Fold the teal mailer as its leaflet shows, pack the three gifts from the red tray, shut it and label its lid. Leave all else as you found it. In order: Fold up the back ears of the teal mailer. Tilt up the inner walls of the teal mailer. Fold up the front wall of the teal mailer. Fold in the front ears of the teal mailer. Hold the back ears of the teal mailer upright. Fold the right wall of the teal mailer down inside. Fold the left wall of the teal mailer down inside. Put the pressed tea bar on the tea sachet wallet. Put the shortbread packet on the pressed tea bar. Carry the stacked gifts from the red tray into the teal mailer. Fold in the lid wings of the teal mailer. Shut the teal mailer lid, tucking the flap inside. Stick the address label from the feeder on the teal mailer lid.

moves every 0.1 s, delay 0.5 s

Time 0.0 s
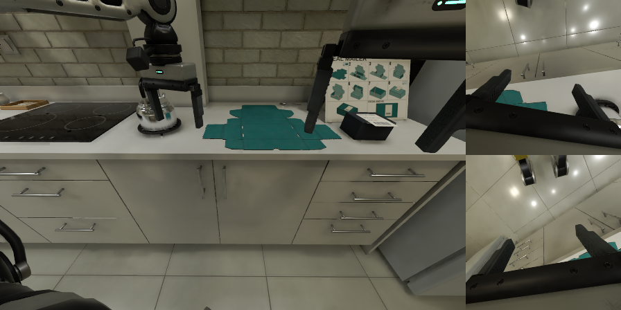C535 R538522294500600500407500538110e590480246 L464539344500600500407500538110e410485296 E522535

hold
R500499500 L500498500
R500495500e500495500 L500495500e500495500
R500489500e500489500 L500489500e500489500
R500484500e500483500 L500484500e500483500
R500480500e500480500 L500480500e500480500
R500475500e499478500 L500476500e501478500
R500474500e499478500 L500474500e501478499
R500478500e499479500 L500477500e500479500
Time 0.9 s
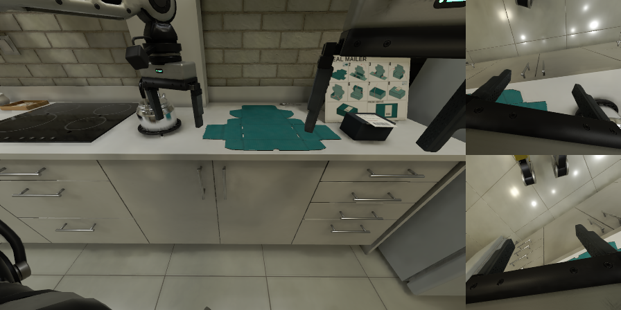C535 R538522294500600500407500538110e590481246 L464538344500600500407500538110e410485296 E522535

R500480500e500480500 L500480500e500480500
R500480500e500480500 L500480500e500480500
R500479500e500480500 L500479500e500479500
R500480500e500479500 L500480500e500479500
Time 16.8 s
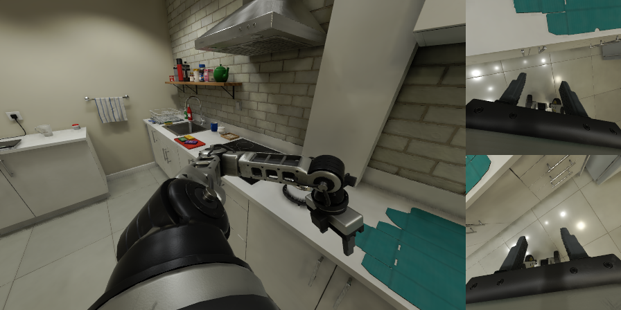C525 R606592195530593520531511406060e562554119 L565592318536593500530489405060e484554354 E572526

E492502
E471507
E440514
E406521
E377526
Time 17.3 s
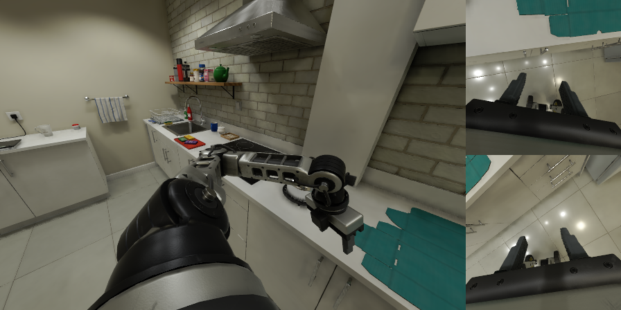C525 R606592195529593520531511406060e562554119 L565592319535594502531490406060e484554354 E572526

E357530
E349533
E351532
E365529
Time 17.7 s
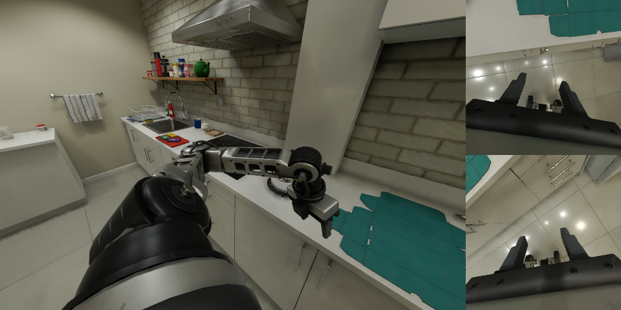C527 R610591212526593524545511411060e577553130 L551592328535594507545490411060e466553351 E563528

E389524
E422517
hold
hold
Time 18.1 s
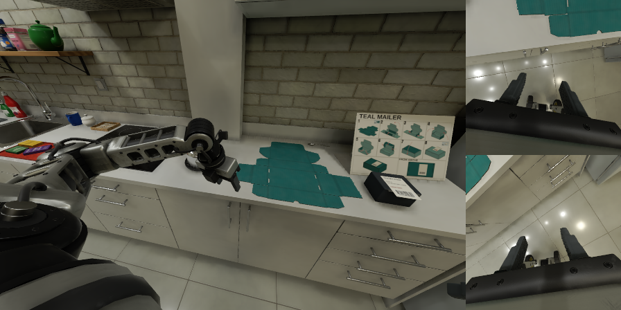C535 R599589279508593535587511452060e619550193 L485589342525594525587490452060e402550313 E529535

hold
hold
hold
hold
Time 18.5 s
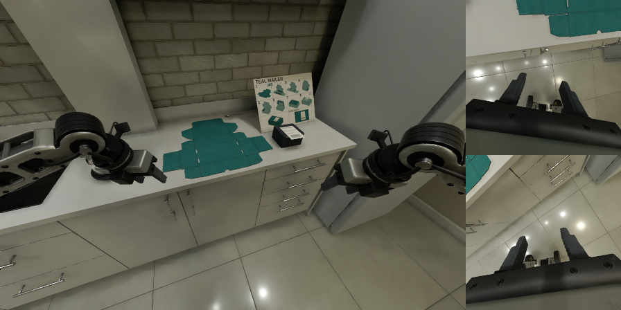C540 R567587320491593535599511496060e623548252 L437587325511594534599490496060e375549262 E502541

hold
B502500497
B512500487
B527499471
R501501501 B542498455
L502502503 B552498444
B557497439
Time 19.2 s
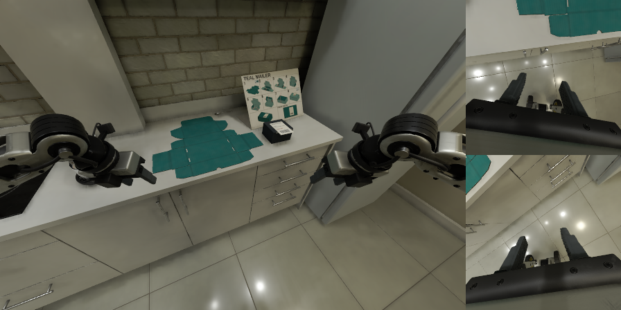C541 R563586323490593534599511500060e622548257 L433587323510594534599490500060e374548258 E500541

B555497440
R501501500 B548497447
B537499460
R500499499 B522499476
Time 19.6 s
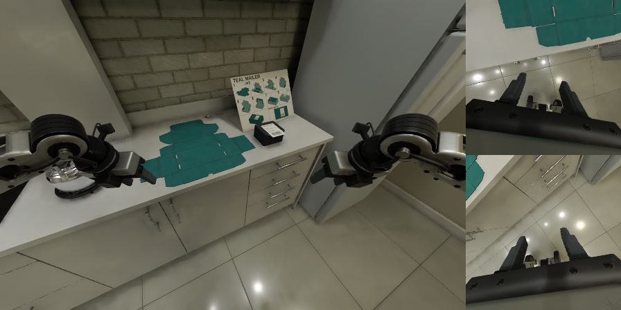C541 R563586323490593535599510500060e622548257 L433587323510593534599490500060e374548258 E500541

L499499498 B507500493
R499499499 B501500509
L499499498 B503500522
R498500501 L498501500 B508500534
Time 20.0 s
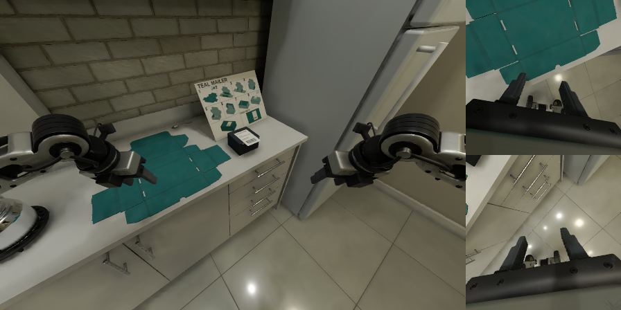C541 R563587322490593534599511500060e622548256 L433587323510594534599490500060e374549257 E500541

L499501501 B511500544
B514501554
R499500500 B515501563
L499500500 B517501570
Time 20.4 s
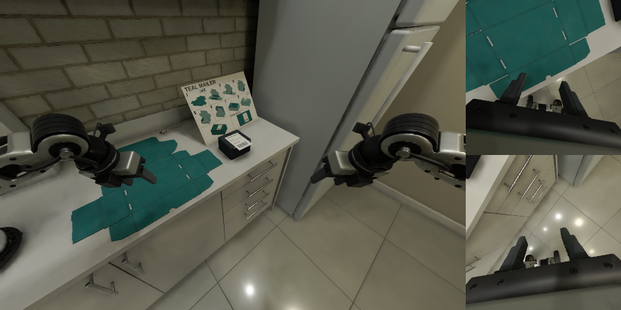C541 R563586323490593534599511500060e622548257 L433587323510594534599490500060e374549258 E500541

B518501574
B519501577
B519501578
B518502577
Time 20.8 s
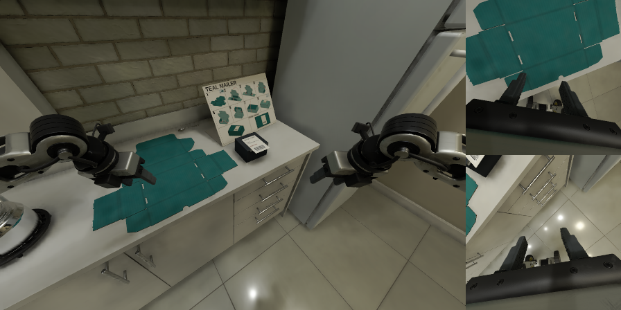C541 R563586323490593534599511500060e622548257 L433587323510594534599490500060e374548258 E500541

B517502573
B516501568
B514500561
B512500552
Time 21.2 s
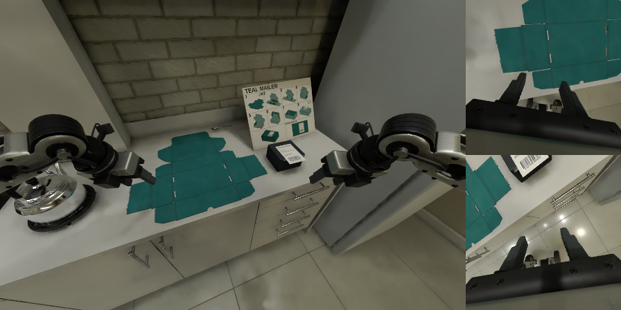C541 R563587323490593534599511500060e622548257 L433587323510594534599490500060e374548257 E500541

L500500500 B510501541
B508501530
R501500500 B504500518
L501500500
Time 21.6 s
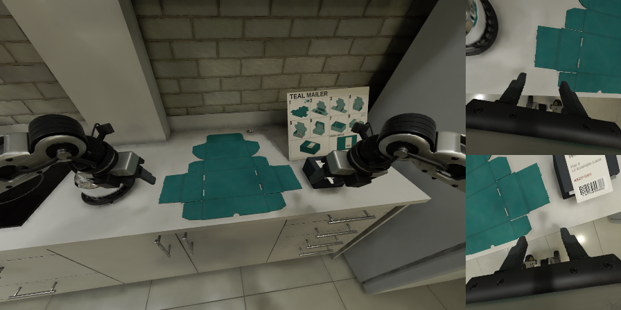C541 R563586323490593534599510500060e622548257 L433587323510594534599490500060e374548257 E500541

R502499499 L502499500
hold
R500500500
hold
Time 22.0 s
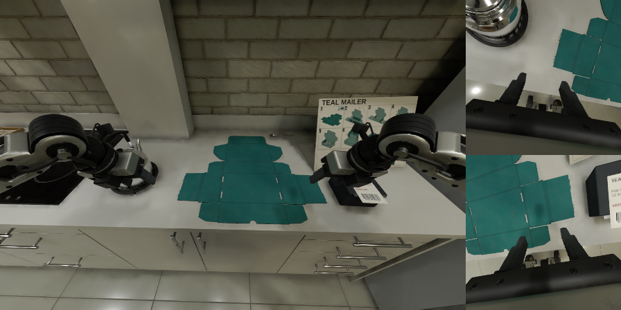C541 R563587323490593534599510500060e622548257 L433587323510594534599490500060e374548257 E500541

hold
R499510517497500500500 L513508516499501500500
R498519534494500500500 L526516532497501500500
R498525543493500500500 L532520540496501500500
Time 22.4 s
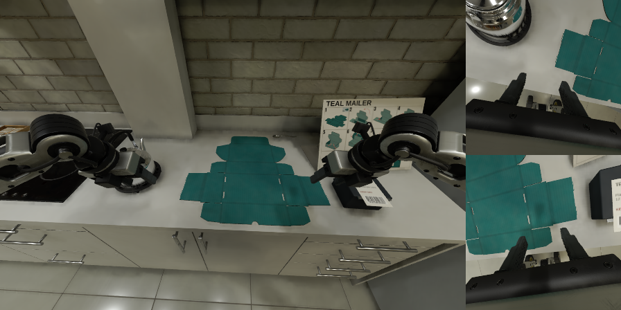C541 R563586323490593534599511500060e622548257 L433587323510594534599490500060e374548258 E500541

R498524542493501500500 L531519538497501500500
R498523541493501500500 L531519536498501500500
R498524541493500500500 L531519538498501500500
R498524542494500500500 L531520539498501500500
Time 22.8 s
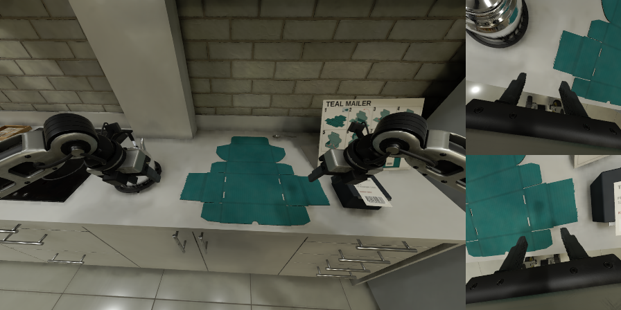C541 R563589328490594532599511500060e621550260 L437589328510594533599489499060e376551261 E500541

R498523542494501500500 L530520538498502500500
R498523541494501500500 L530519537498502500500
R498523540494500500500 L529518537498501500500
R497527534495500500500 L529518536498501500500
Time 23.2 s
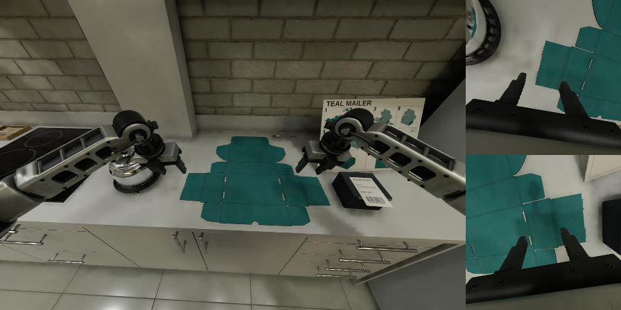C541 R562599346490597521599511498060e610558274 L450597343510596528599490498060e391560279 E500541

R497530527497500500500 L528518536498501500500
R498523516 L525522532498501500500
R500510507500500499500 L522527527
R501506502 L515529518500500500500
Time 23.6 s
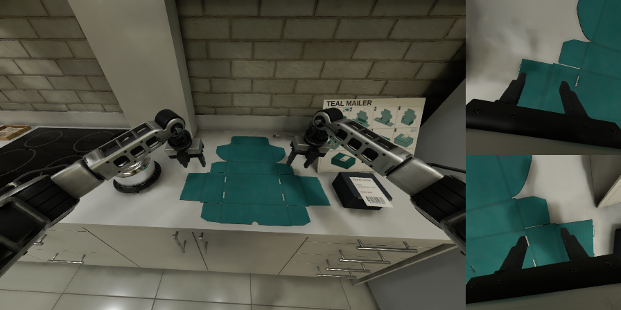C541 R561610363490599510599511496060e595560288 L463606359511597523599490496060e408563291 E500541

R500512501 L507525508500500500500
R500514500 L500517502
R500508500 L498508501
L499504501
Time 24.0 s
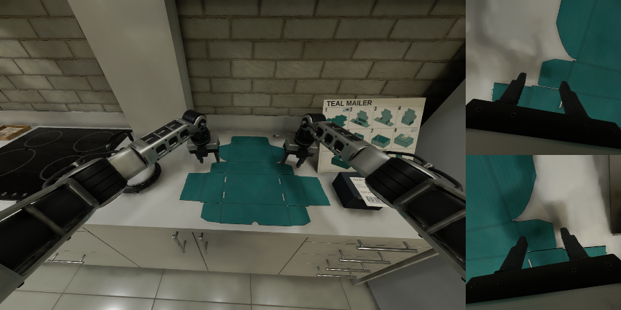C541 R560620372489599505599511496060e578558298 L475615373511598518599490495060e430560300 E500541

hold
hold
R497503501 L502503501
R495503501 L505503501
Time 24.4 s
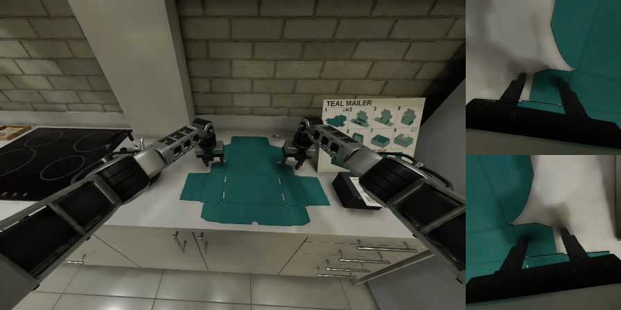C541 R560623373490599506599510496060e575558299 L478623377511598518599490495060e442560302 E500541

R492502501 L508502501
R489501501 L510502501
R489501501 L509501500
R489501501 L508500499
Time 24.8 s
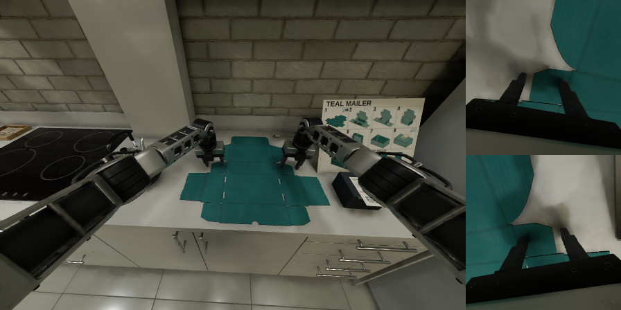C541 R560624373491599506599510496060e575558299 L478623377511598518599490495060e442560302 E500541

R485500497 L497500495500499499500
R477500493500499502500 L487500489
R473500490500498502500 L482500485500499498500
R472500489500497502500 L481500484500498498500
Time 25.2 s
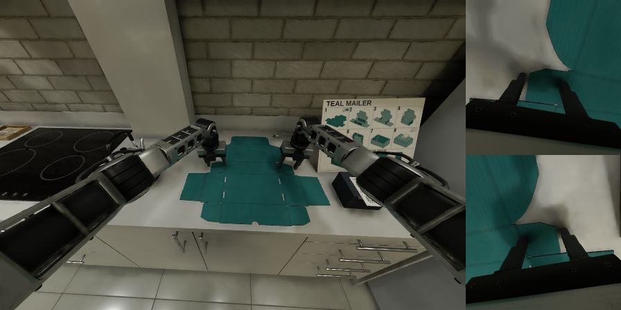C541 R558623373491599505600509496061e574558299 L480623377510598518599491496061e444559302 E500541

R473500489 L482500484500498498500
R473500490500498502500 L482500484500498499500
R472500490500498502500 L482500484
R473500489500498503500 L482500484500499498500
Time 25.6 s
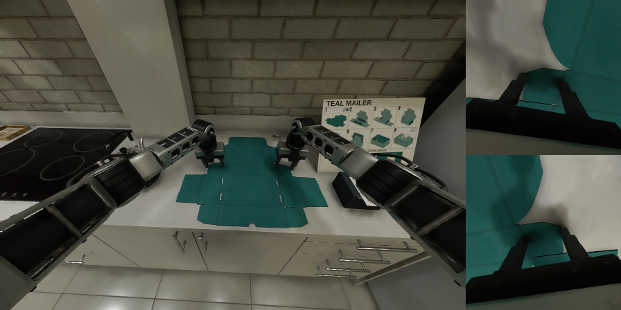C541 R552623371492600505600509496061e574559299 L477623374509598519600491497061e439561301 E500541

R473500489500497503500 L482500484499498498500
R474499490 L483499485
R480495493 L490495491500499499500
R488490497 L500490497
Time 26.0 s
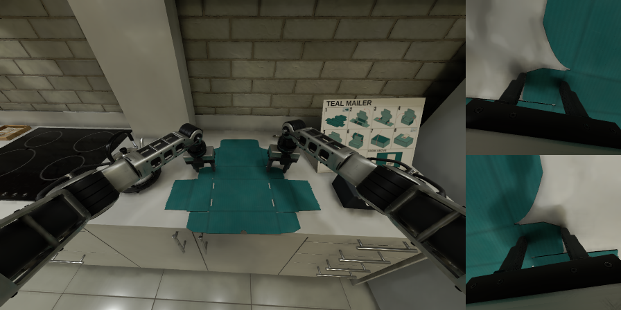C541 R543624367492600505600508499061e575562297 L468623367509598520600491500061e425565297 E500541

R492486499 L506487500
R492486500 L508486500
R490487500 L509487500
R489488500 L510488500
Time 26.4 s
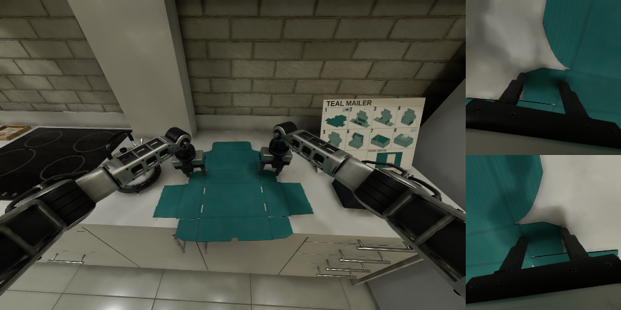C541 R535623363491599505600509502061e574564296 L459623361508598519600491502061e414567292 E500541

R488488499 L512489500
R490490500499499502489 L510491500498501497489
R504497502497499506500 L495497501491501494500
R519506505496499509500 L482507502484502490500
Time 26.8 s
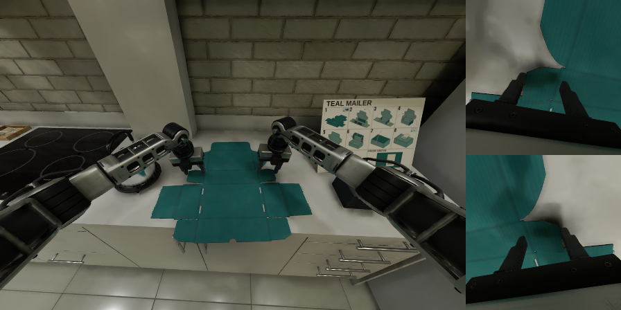C541 R533618362491599505600509502061e575563297 L459618361508598519600492503061e413566292 E500541

R522520505496500510500 L478520503487502489500
R515525503498500510500 L485526501493501489500
R507519500499500507500 L493519499
L498507500500500498500
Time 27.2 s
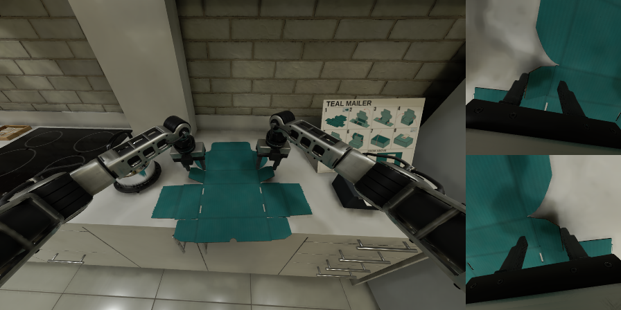C541 R532613363491599504600509502051e574561299 L461613362509598517600491502051e414564294 E500541

hold
hold
R489497501500500507500 L511498501500500493500
R479494502500500514500 L521494501500500486500
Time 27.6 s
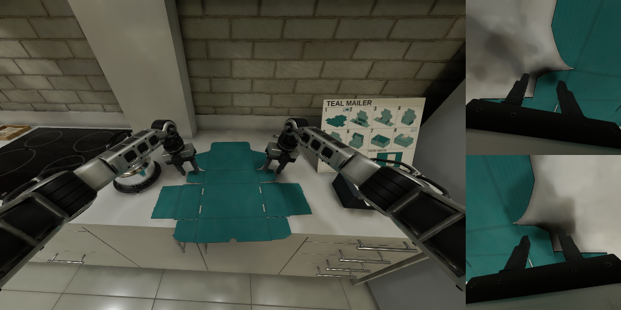C541 R539621364477597499597523502050e576562297 L454622362524597500597476503050e415564294 E500541

R479486501500500511500 L521486501500500489500
R484478500 L517478501
R477476499500499502500 L523475501
R477480499 L523480500500500499500
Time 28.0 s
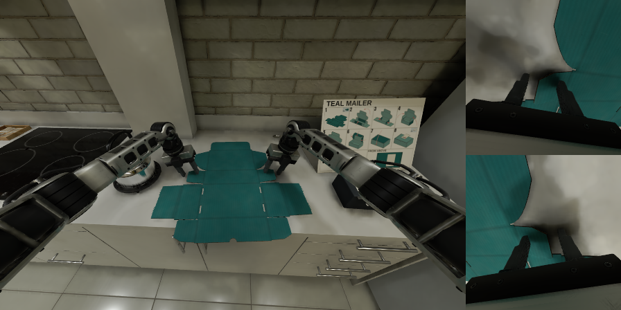C541 R539622364474597499597526502050e576563296 L454622362525597501597475502050e415564294 E500541

R475484499 L525484500
R474489499 L526490500
R473498499e483502504 L527498501
R472506500 L527505501
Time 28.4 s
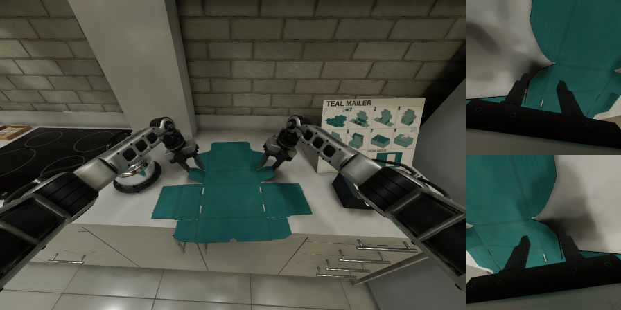C541 R531615364463593499593537502051e576563297 L462615362537593501593463503051e416564294 E500541

R474513499 L526513501
R478517499 L522518501
R484523500 L516523500
R491524500 L510524500
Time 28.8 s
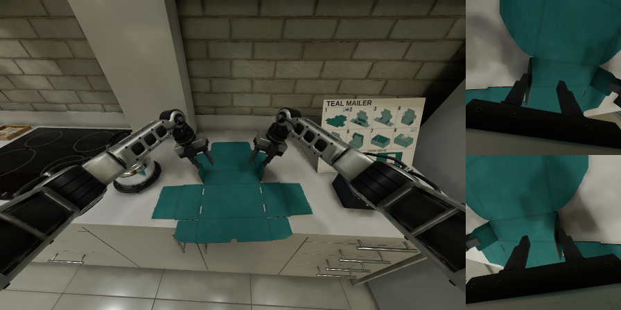C541 R520609364463593499593537503051e572561299 L473609362537593501593463503051e420562297 E500541

R496516500 L504517500
R500504500 L500504500
R505488500 L494488500e495500499
R512473500 L488473500
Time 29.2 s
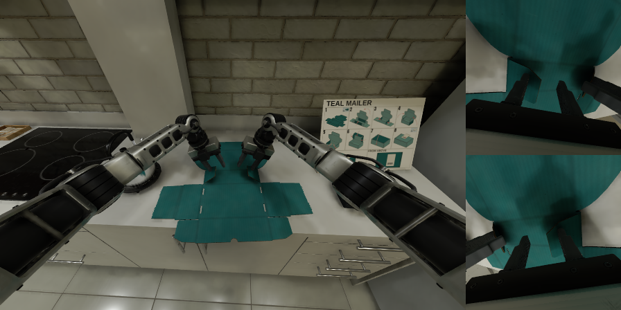C541 R510615363463593499593538503050e564562300 L483615363537593501593463503050e428563299 E500541

R521465500 L480465499
R526468499501500500500 L474467498501500500500
R528469499503501500500 L472469497503499500500
R527471495505502500510 L473471493505498501510
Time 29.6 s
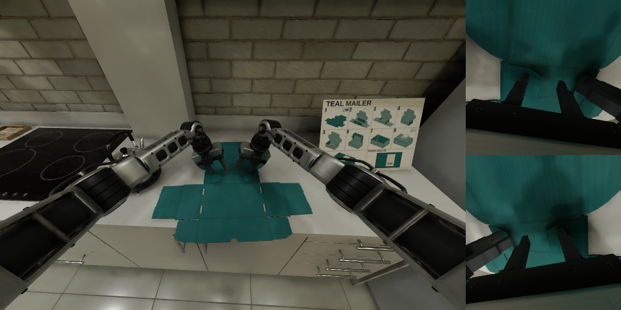C541 R508619364463593499593537503050e560564300 L484619363537593501593463502050e431565299 E500541

R527483482508503496500e538508482 L475483480507497504500
R527496468510503492500 L475496467509497508500
R529504462510503491500 L472505461510497510500
R533508464510503491500 L468508462510497510500
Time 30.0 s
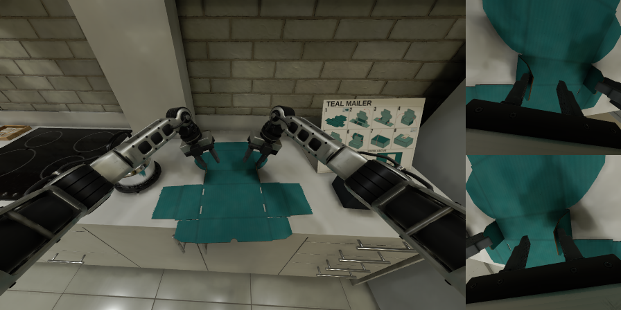C541 R517606363463593500593537503050e569561299 L475606362537593502593463503050e423562298 E500541

R538514470509502492500 L464513468508498509500
R542517476507502493500 L460517474506499508500
R544519480506501493500 L457519478506499507500
R543520482506501493500 L458520479506499506500
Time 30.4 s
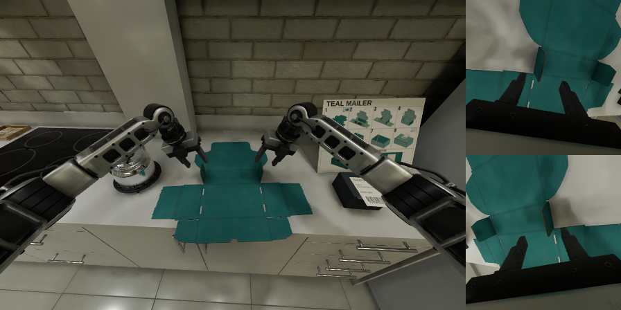C541 R529600354470594514595530503060e586563292 L464600352529594515595470502060e407563290 E500541

R536527484505501495500 L465527482505499505500
R527532488504501496500 L474533487503499504500
R515524493 L485524493502500503500
L495509498
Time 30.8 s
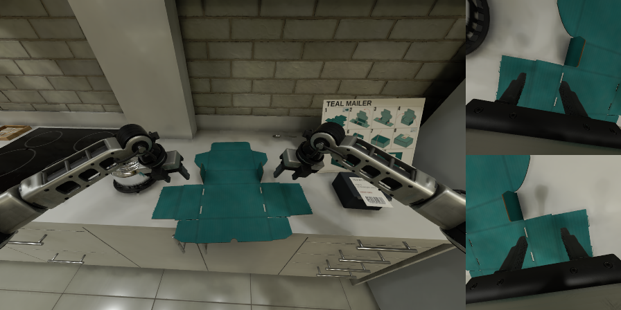C541 R546605342482594527598518503060e603565277 L448605339516595528598482502060e391564275 E500541

R501501500
hold
R499501500 L500501500
R499509500 L502509499
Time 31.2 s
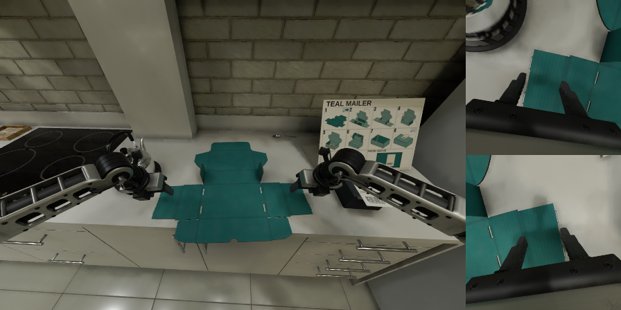C541 R560617336489593534599511503060e613563264 L434617333509594534599489503060e381562261 E500541

R499517500 L505518498
R497515500 L506515499
R495506500 L506505500
R493501500 L507500500
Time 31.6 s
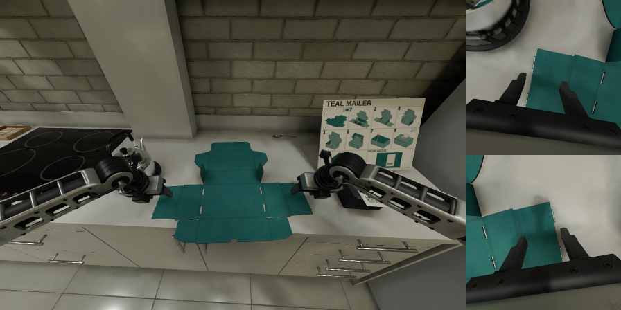C541 R560618336489593534599511503060e614564262 L434618332509593535599490502060e380562260 E500541

R492500500 L506501501
R486500501 L495500502
R477500502 L485500504
R471500502 L478500505
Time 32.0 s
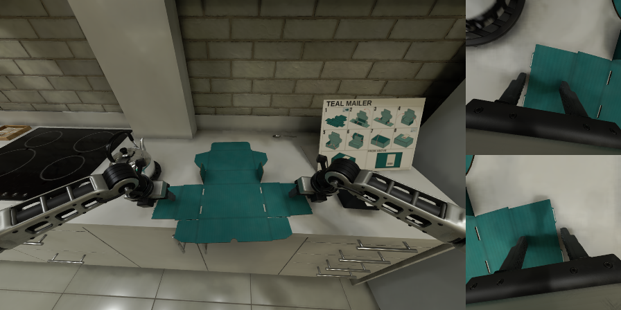C541 R560623336489593534599510502061e612566262 L436623332509593535599490503060e382565260 E500541

R470499502 L478499505
R477491502 L488491503
R487482501 L500482501
R489477499 L509477500
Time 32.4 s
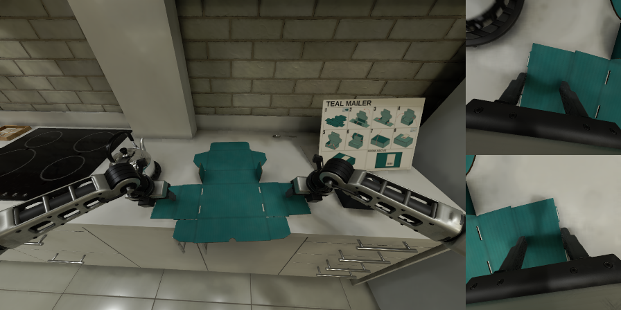C541 R556623336490594534600509502062e610567264 L435623332508594535600491503061e382565261 E500541

R487478499 L513478500
R484480499 L516480500
R481481500 L519482500
R478484500 L522484501
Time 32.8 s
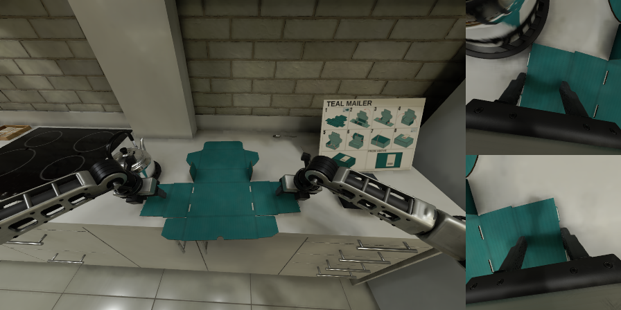C541 R548621337491594534600509502062e606571268 L427621334507594535600491503062e379561258 E500541

R478487500 L522487501
R484494500 L516494501
R493500500 L507500500
R505506500 L495506500
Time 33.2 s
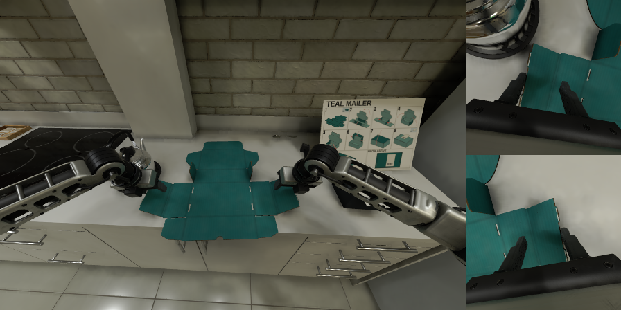C541 R544611337491594534600509502062e604569272 L430611334507593535600491503061e379559260 E500541

R516510500 L485510500
R521512501 L479511500
R522509501 L479508499
R511499497496500502500 L489499497496501498500
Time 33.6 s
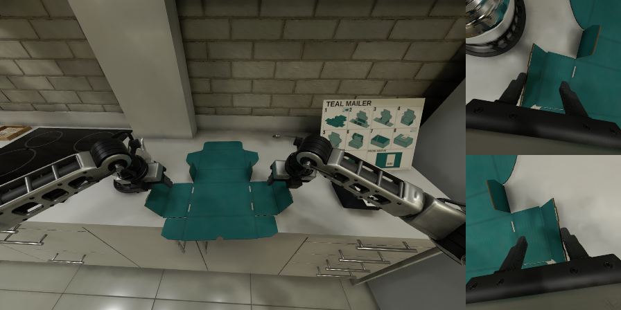C541 R538606337491594534600509502061e600569277 L436606334507593535600491503061e381560264 E500541

R496489495493499504460 L504490493493501496460
R475488499491498505460 L523490483494501493460
R458493503490498506460 L537496471497500491460
R449495505489498506473 L542500463498500490473
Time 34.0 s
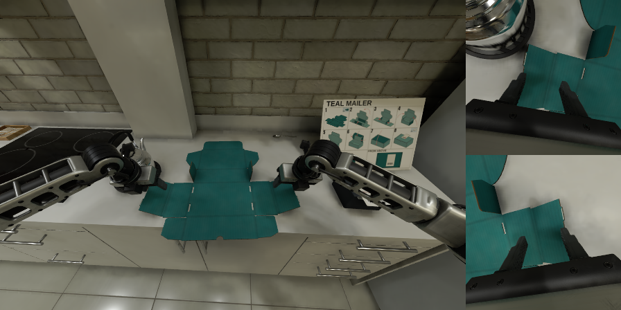C541 R544610337489593534599510503060e604568273 L430610334509593535599490503060e379559261 E500541

R449495505489498506500 L543500462498501489500
R449494505490498506500 L544501463498501490500
R450496506490498506500 L544503464499500491500
R454507507491498505500 L544506466499500493500
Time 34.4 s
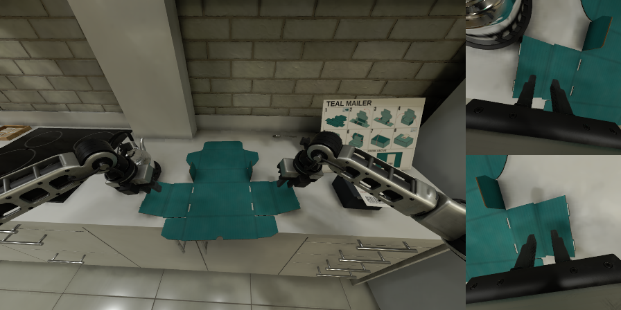C541 R539607336483596524599517503020e603567274 L434607329516595527598483502020e378557260 E500541

R461521508494498504500 L543508467500500495500e515522506
R471534508497499503500 L544510467500500496500
R481541508 L543511468500500497500
R491529506 L537521473500501497500
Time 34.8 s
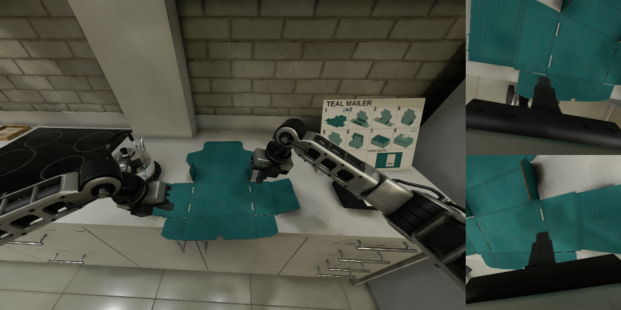C541 R517605338474596508597526503000e587570287 L453607313530592525595469502000e378560257 E500541

R498512502 L529533481
L517545492500500499500
L506549501
L500534503
